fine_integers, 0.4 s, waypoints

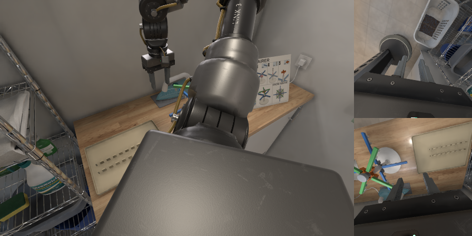R 289 -592 1254, 0 -1 -100, 64 77 -1, 52. L 372 189 1024, 0 0 -100, 87 -50 0, 32. Head -74 46. Camera 73 -77 1626, 19 -67 -72, -96 -28 0
28895,-59170,125404,-10731,-29520,141,5196,37223,18910,102432,-27166,-15725,16,3173,-12912,8006

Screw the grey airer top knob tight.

30484,-57387,125532,-10674,-29543,-34,5196,37171,18893,102448,-27163,-15738,19,3173,-12899,8007
